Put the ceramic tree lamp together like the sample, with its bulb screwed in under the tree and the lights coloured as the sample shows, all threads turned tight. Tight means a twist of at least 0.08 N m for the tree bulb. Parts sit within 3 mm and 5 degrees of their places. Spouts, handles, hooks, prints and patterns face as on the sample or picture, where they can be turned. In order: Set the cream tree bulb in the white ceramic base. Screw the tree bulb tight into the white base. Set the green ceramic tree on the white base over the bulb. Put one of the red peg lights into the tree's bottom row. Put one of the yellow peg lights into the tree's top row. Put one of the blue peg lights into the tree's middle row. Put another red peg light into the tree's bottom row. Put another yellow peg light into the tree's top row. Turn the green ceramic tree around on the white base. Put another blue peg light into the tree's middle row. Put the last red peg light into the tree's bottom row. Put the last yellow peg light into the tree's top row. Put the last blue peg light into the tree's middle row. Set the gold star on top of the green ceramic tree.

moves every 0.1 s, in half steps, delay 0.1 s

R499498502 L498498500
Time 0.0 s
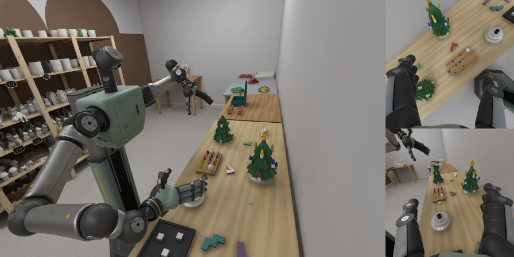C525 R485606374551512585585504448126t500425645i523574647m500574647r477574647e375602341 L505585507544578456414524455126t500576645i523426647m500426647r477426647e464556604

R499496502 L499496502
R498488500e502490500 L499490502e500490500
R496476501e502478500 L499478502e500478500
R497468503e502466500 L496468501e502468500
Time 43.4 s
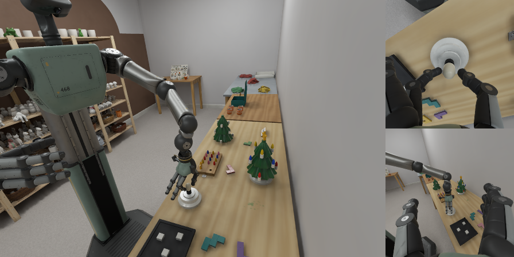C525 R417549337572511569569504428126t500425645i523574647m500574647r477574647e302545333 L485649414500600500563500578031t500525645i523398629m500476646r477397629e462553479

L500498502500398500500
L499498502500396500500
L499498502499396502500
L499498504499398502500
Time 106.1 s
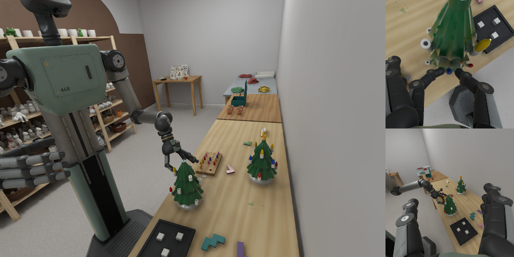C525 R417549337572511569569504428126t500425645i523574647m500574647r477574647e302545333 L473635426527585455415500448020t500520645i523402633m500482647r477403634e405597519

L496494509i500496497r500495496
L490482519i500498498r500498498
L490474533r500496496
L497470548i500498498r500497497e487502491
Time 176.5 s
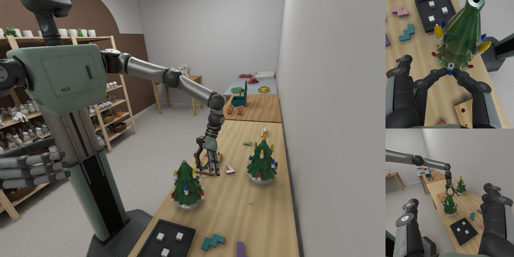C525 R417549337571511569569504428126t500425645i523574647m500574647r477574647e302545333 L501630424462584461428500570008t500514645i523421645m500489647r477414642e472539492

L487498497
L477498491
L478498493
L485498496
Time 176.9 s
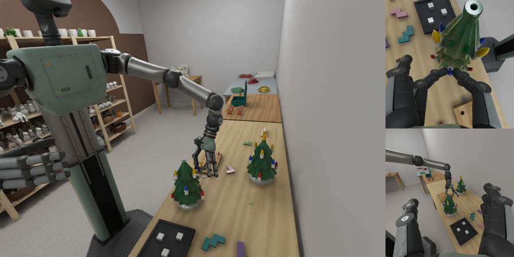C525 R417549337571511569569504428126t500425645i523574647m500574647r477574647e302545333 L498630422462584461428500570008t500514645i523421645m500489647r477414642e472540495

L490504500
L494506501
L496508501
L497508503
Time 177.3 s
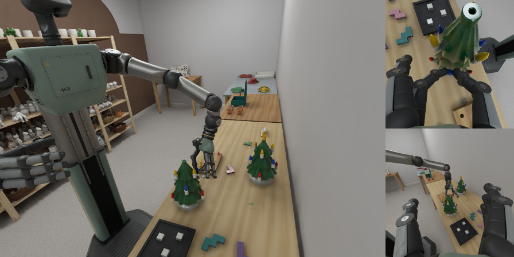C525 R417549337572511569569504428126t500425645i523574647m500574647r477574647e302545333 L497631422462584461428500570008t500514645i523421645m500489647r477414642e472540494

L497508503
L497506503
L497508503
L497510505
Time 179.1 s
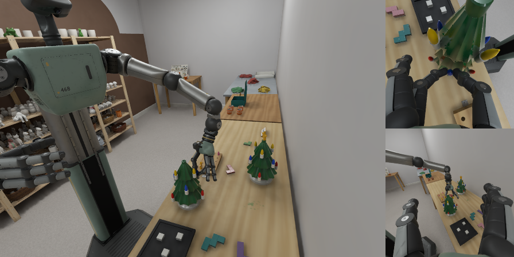C525 R417549337571511569569504428126t500425645i523574647m500574647r477574647e302545333 L497635422462584461428500570009t500515645i523421645m500489647r477415642e471542492

hold
Lt500501500m500499500
Li500498499m500499500
Lt500505500i500497499m500495500
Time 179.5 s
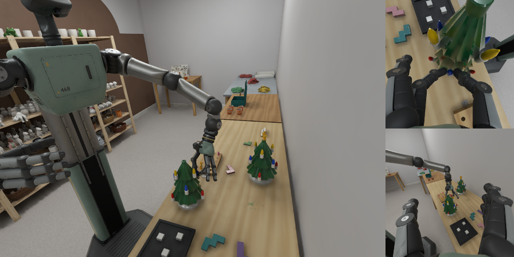C525 R417549337572511569569504428126t500425645i523574647m500574647r477574647e302545333 L497634422462584461428500570012t500516645i523420645m500487647r477413641e471542492

Li500487493r500492494
Lt500503500i500484490r500489492
Lt500501500i500487490r500489492
L502492510i500491493r500491493
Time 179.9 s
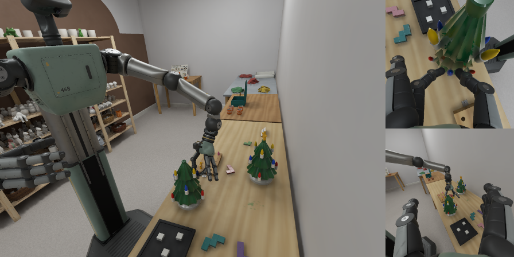C525 R417549337572511569569504428126t500425645i523574647m500574647r477574647e302545333 L497634422462584461428500570020t500520645i523405636m500482647r477403634e471542492

L511480518i500493494
L518470531500498500500i500493494r500497497
L521470544500492500500i500494494
L513480546498482500500i500496496r500498498
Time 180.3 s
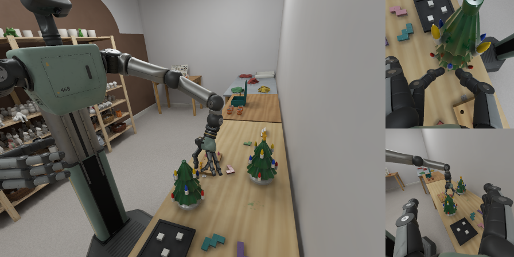C525 R417549337571511569569504428126t500425645i523574647m500574647r477574647e302545333 L501629427464584460427500568020t500520645i523401632m500482647r477400631e473539498

L501494537496472501500i500496496r500496497
L495502530497466503500
L493506531497462503500i500496496r500498498
L491510531496462501500
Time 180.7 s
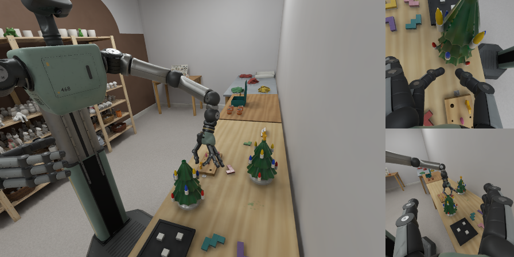C525 R417549337571511569569504428126t500425645i523574647m500574647r477574647e302545333 L501630434473583451413500549020t500520645i523401633m500482647r477397629e471544519

L489512531496462501500
L488512534497462503500t500502500m500497500e473514576
L488512534497462503500t500506500i500496496m500494500
L489512531496462501500t500507500m500493500
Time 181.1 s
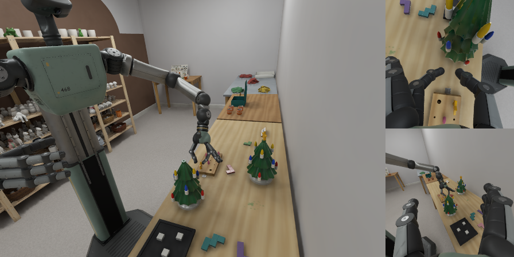C525 R417549337571511569569504428126t500425645i523574647m500574647r477574647e302546333 L499633440487582444402500522024t500522645i523402633m500480647r477397629e465548536

L489512530496462499500
L489512530496462499500i500496496
L489510530496462499500
L487512530496462499500
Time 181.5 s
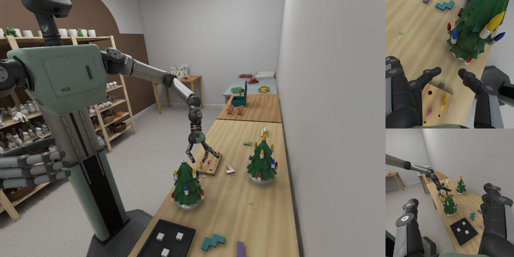C525 R417549337571511569569504428126t500425645i523574647m500574647r477574647e302546333 L497636447505580441400501493034t500527645i523402633m500475647r477397629e458549549

L488512528496462499500
L488514528496462501500i500496496
L488512528496464501500
L489512530496464499500
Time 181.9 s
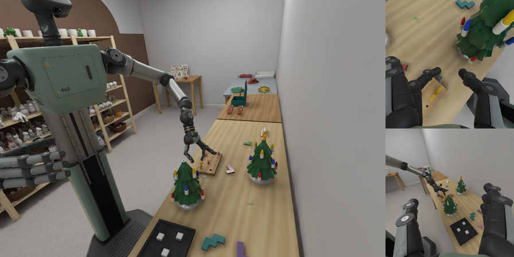C525 R417549337571511569569504428126t500425645i523574647m500574647r477574647e302546333 L495639452521579442406500465035t500527645i523402633m500475647r477397629e452550557

L488512528498462499500e482500519
L490512527498462499500i500496496e485502514
L488514528498462499500
L486514528498462499500
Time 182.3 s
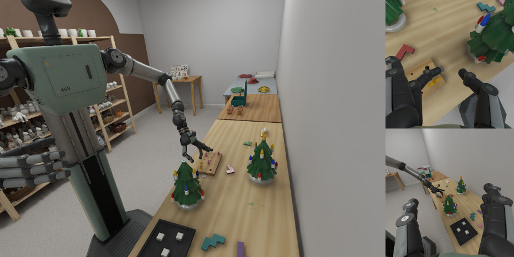C525 R417549337571511569569504428126t500425645i523574647m500574647r477574647e302545333 L493642458538577449420500440035t500527645i523402634m500475647r477397629e448550561

L489512530498462499500
L489514530497464497500i500496496
L488514528497462497500
L490514525500462498500
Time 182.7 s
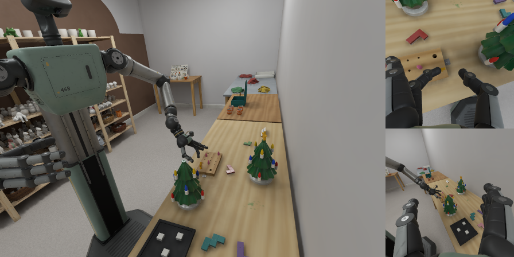C525 R417549337571511569569504428126t500425645i523574647m500574647r477574647e302545333 L491645465552576461440500420035t500527645i523403634m500475647r477397629e443554563

L493514520500462498500
L495520520497466497500i500496497e467548490
L495532522499472496500e458552489
L498538517500482498500e462548487
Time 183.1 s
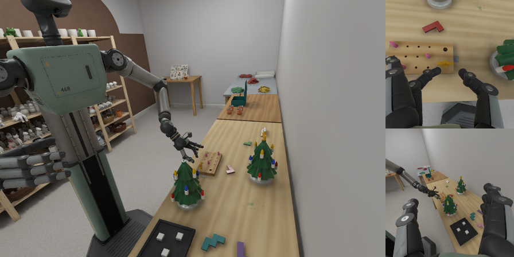C525 R417549337571511569569504428126t500425645i523574647m500574647r477574647e302545333 L490650469562574474462500408035t500527645i523402633m500475647r477397629e437563561

L503534505i500496496e468540485
L504526501e477528489
Li500496497
L500500502i500497498
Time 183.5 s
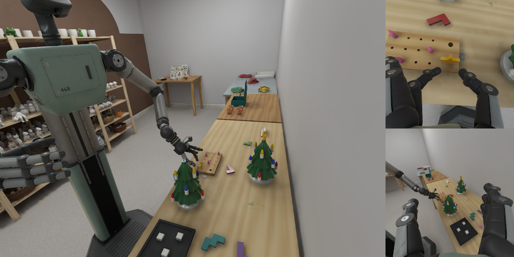C525 R417549337572512569569504428126t500425645i523574647m500574647r477574647e302545333 L491655470563574476465500406035t500527645i523400632m500475647r477397629e432569559

Li500497497
hold
Li500498498
hold
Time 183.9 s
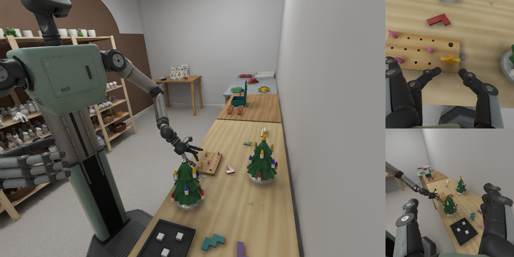C525 R417549337572511569569504428126t500425645i523574647m500574647r477574647e302545333 L491655470563574476465500407035t500527645i523400631m500475647r477397629e432569559

L500500500
hold
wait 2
L506510501500502500500e490512492
L514522499500504500500e483522488
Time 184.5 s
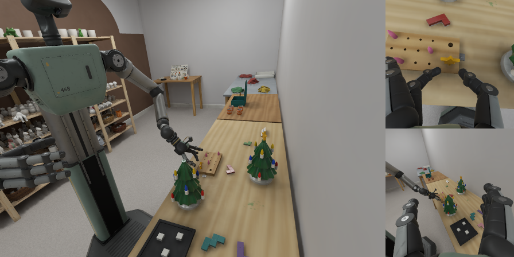C525 R417549337572511569569504428126t500425645i523574647m500574647r477574647e302545333 L491656469563574476464500407035t500527645i523399631m500475647r477397629e431570558

L517524496500506500500e488520484
L519520495
L519512495500502500500
L519506493e497514486
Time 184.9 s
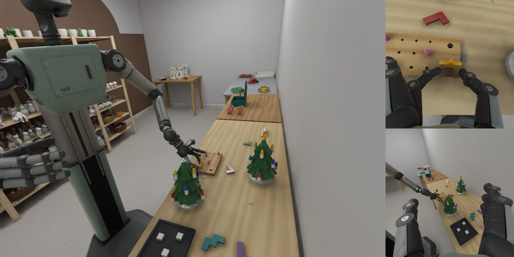C525 R417549337572511569569504428126t500425645i523574647m500574647r477574647e302545333 L495661468562574474461500408035t500527645i523399631m500475647r477397629e430573555

L515500494e491514490
L508500498e492512492
Le495506495
hold
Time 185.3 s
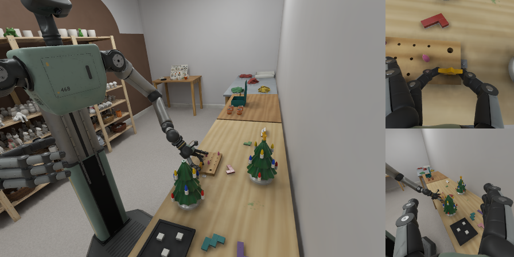C525 R417549337572511569569504428126t500425645i523574647m500574647r477574647e302545333 L498661467562574474461500408035t500527645i523399631m500475647r477397629e428575554

hold
Lt500498500i500498498m500503500
Lt500494500m500507500
hold
Lt500494500i500498498m500507500
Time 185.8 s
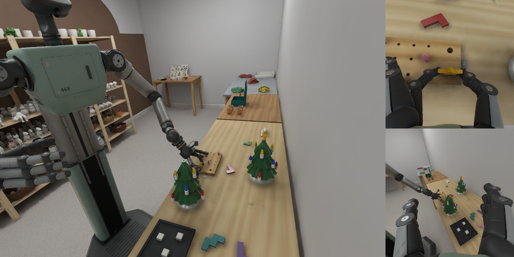C525 R417549337572511569569504428126t500425645i523574647m500574647r477574647e302545333 L498661467562574474461500408028t500524645i523399631m500479647r477397629e428575554

Lt500494500m500507500
Lt500494500m500502499
Lt500498499i500498498m500506498
Lt500495498i500500499m500511496r500504503
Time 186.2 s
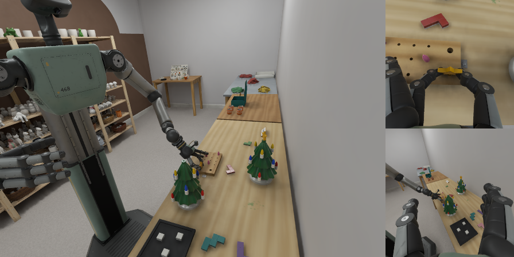C525 R417549337572511569569504428126t500425645i523574647m500574647r477574647e302545333 L498661467562574474461500408021t500520646i523400631m500481648r477397629e428575554

Lt500493497i500503503m500516494r500506505
Lt500492497i500505504r500506505
L499496502t500491497i500506504m500516494r500506505
L499486502i500506504r500506505
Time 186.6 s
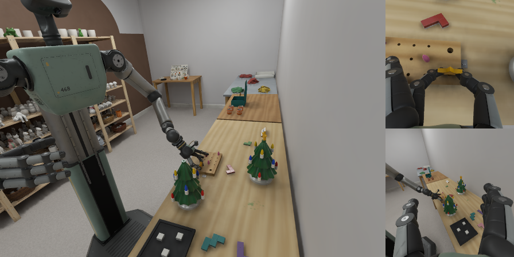C525 R417549337572511569569504428126t500425645i523574647m500574647r477574647e302545333 L498661467562574474461500408019t500519645i523405636m500483647r477403634e428575554

L498474500i500507504r500507505
L498460500i500507504r500507504
L500444500t500493497i500507504m500513495r500507504e498488517
L499428494500504500500t500495499i500507504m500509497r500506504e493488520
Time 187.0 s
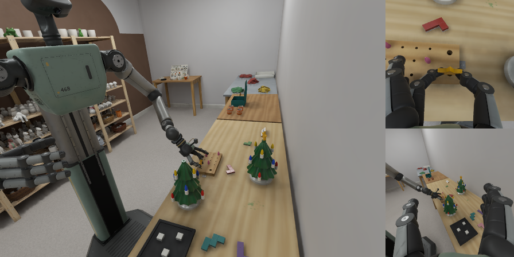C525 R417549337572511569569504428126t500425645i523574647m500574647r477574647e302545333 L498655467562574474461500408019t500519645i523413641m500483647r477412640e428573557

L493418487500510500500t500496499i500503502m500508498r500505503e489490521
L489428478500522498500i500499499r500501501e492490518
L487440470499532496500i500496498m500508497r500498498
L485446463497538497500m500509497r500498498
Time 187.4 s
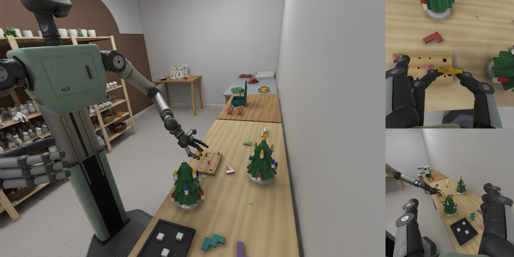C525 R417549337571511569569504428126t500425645i523574647m500574647r477574647e302545333 L496639463559574467450500413020t500520645i523417642m500483648r477415642e427570562

L483446457498538499500
L483448457498538499500t500494498
L482450459498538499500i500501500m500510496r500501501
L482450461498538499500m500511496r500502501
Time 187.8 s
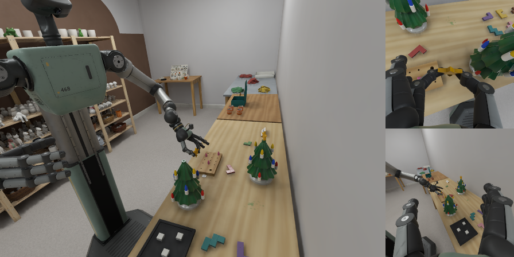C525 R417549337572512569569504428126t500425645i523574647m500574647r477574647e302545333 L493628453548572451428500430020t500520645i523413641m500483647r477414641e433565563

L482448459498538499500t500493498i500503501r500503502
L484450461498540499500i500505502m500512496r500505502
L484450459498540499500i500505503r500505503
L483448457498538500500t500492497i500505503m500513495r500504502
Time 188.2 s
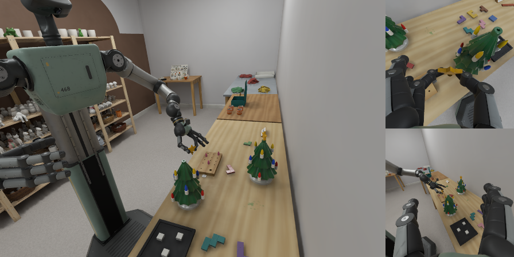C525 R417549337572511569569504428126t500425645i523574647m500574647r477574647e302545333 L489617444533571438411500454019t500520645i523418643m500483647r477418643e440561560

L483448457498538500500t500493498m500512496r500503502
L483448457498538499500t500494498i500501500m500510496r500501500
L483452457498538499500i500499499m500509497r500499500
L485460456498534500500t500496498i500495498m500508497r500496498
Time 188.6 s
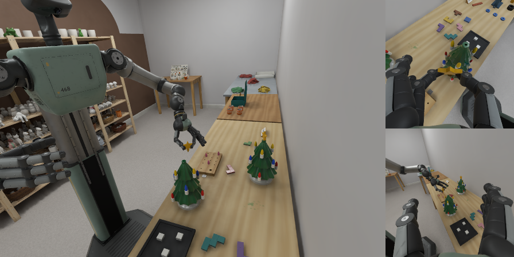C525 R417549337572512569569504428126t500425645i523574647m500574647r477574647e302545333 L485606434514570430402501481019t500520645i523421645m500483647r477421645e448560552

L488470458498528500500t500496499i500494497r500494497
L493484461498516500500i500494497r500494497
L496498468r500495497
L498500482
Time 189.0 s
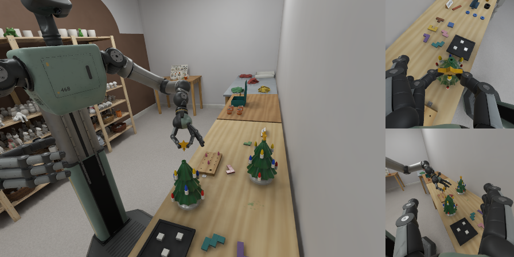C525 R417549337572511569569504428126t500425645i523574647m500574647r477574647e302545333 L483601424502569428400500497020t500521645i523415642m500483647r477415642e453561543

Li500498499r500498499
hold
hold
hold
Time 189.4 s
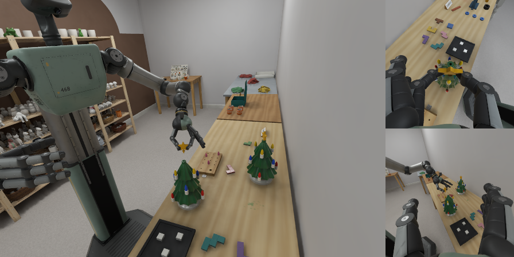C525 R417549337571511569569504428126t500425645i523574647m500574647r477574647e302545333 L483601423502569428400500497020t500521645i523413640m500483647r477412640e453562543

hold
L497504488501500498500
L496508476503500495500
L497508470505498495500
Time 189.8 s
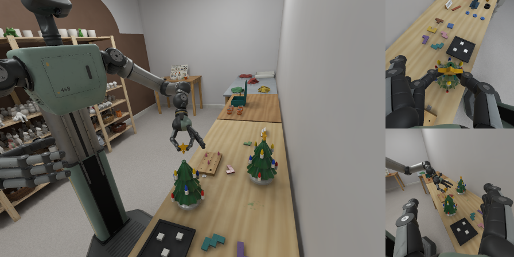C525 R417549337572512569569504428126t500425645i523574647m500574647r477574647e302545333 L483603420503570429400501497020t500521645i523412640m500483647r477412640e454563540

L496508468505498495500
L496508476
L499508486501500498500
L499508496
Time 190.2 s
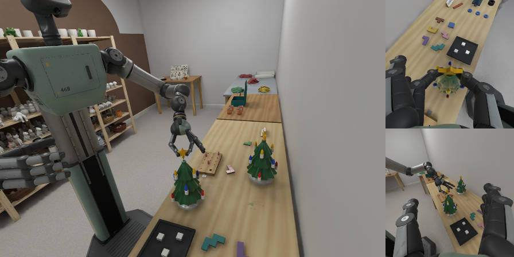C525 R417549337572511569569504428126t500425645i523574647m500574647r477574647e302545333 L482605414505572431400504497020t500521645i523412640m500483647r477412640e455565534

L498508500
L499510502
L500510502
L499510502
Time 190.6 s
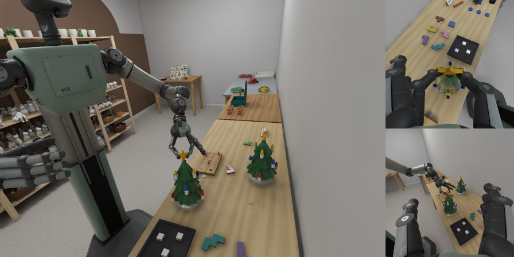C525 R417549337571511569569504428126t500425645i523574647m500574647r477574647e302545333 L482607414506572431400504497020t500521645i523412640m500483647r477412640e454566533

L499508502
L499504502
hold
hold
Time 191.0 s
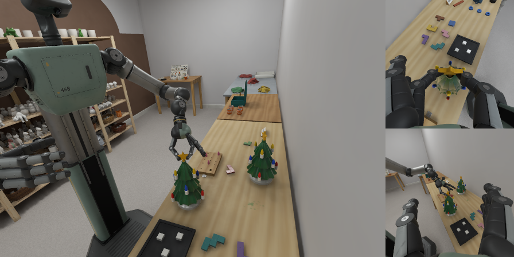C525 R417549337572511569569504428126t500425645i523574647m500574647r477574647e302545333 L482609414506572431400505497020t500521645i523412640m500483647r477412640e453566534

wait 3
L499500504
hold
hold
Lt500494498
Lt500496499m500505499
Lt500499500m500502500
Lt500501500m500499500
hold
Lt500501500
Lt500501500m500499500
Lt500504500m500497500
Lt500508499i500495497m500492499r500495497
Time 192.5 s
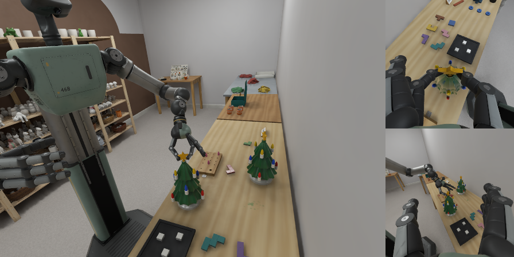C525 R417549337572511569569504428126t500425645i523574647m500574647r477574647e302545333 L482609414506572431400504497025t500523645i523412640m500480647r477412640e453566534

Li500490493m500492499r500490493
Lt500504500i500489492r500489492
Li500491493r500491493
Li500494495m500499500r500494495
